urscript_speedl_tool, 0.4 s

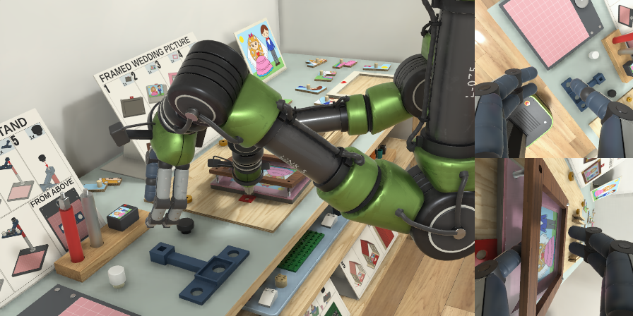R -18 616 1220, 3 45 89, 7 -89 44, 41, tips 0 -32 145, 12 26 144, -12 26 144. L -146 413 718, -34 94 6, -30 -17 94, 42, tips 0 30 146, 12 -29 147, -12 -29 147. Base. Camera 684, -3 44 90, 100 8 0

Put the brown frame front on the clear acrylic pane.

speedl(in_tool([0.006, -0.008, -0.011, 0.00, 0.00, 0.00]), a=5) # right
rq_move(160) # right
set_thumb([0.000, 0.000, 0.000]) # right
set_index([0.000, 0.002, 0.002]) # right
set_middle([0.000, 0.002, 0.002]) # right
speedl(in_tool([0.000, 0.000, 0.000, 0.00, 0.00, 0.00]), a=5) # left
rq_move(169) # left
set_thumb([0.000, 0.000, 0.000]) # left
set_index([0.000, 0.000, 0.000]) # left
set_middle([0.000, 0.000, 0.000]) # left
set_base([0.000, 0.000, 0.000])
